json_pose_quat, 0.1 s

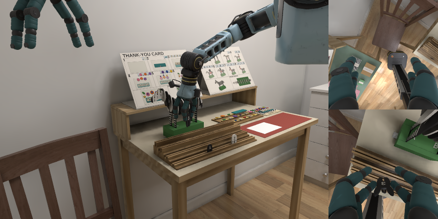R 455 -204 153, 17 -3 -98, -15 -99 0, 48, tips 19 -32 131, 19 32 131, -19 24 132, -19 -23 132. L 497 320 447, 0 0 -100, 0 -100 0, 112, tips 19 66 131, 19 -66 131, -19 -66 131, -19 66 131. Base. Camera 107 634 427, 45 -85 -26, -89 -45 -4
{"right": {"position": [0.455, -0.204, 0.153], "rotation": [0.007, 0.993, -0.075, 0.087], "gripper": 0.048, "thumb": [0.019, -0.032, 0.131], "index": [0.019, 0.032, 0.131], "middle": [-0.019, 0.024, 0.132], "ring": [-0.019, -0.023, 0.132]}, "left": {"position": [0.497, 0.320, 0.447], "rotation": [0.001, 1.000, 0.000, -0.001], "gripper": 0.112, "thumb": [0.019, 0.066, 0.131], "index": [0.019, -0.066, 0.131], "middle": [-0.019, -0.066, 0.131], "ring": [-0.019, 0.066, 0.131]}, "base": [0.000, 0.000, 0.000]}

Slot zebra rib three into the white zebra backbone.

{"right": {"position": [0.502, -0.216, 0.217], "rotation": [-0.010, 0.989, 0.124, 0.086], "gripper": 0.047, "middle": [-0.019, 0.016, 0.130], "ring": [-0.019, -0.016, 0.130]}, "left": {"rotation": [0.000, 1.000, 0.000, -0.001]}}
